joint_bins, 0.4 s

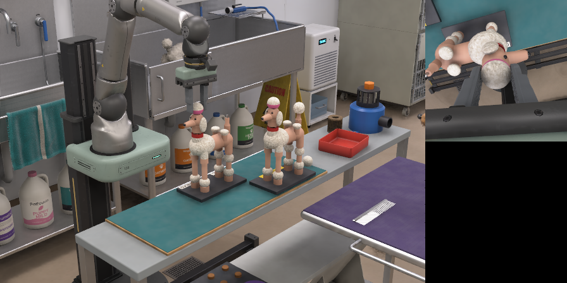R joints 1 14 -6 86 1 80 4, 524 -47 287, 0 0 -100, -18 -98 0, 36. Torso joints 484. Base. Camera 1759 -1241 867, -65 66 -37, 72 70 -1

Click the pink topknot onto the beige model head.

128 130 128 133 128 121 128 59 128 128 128 128
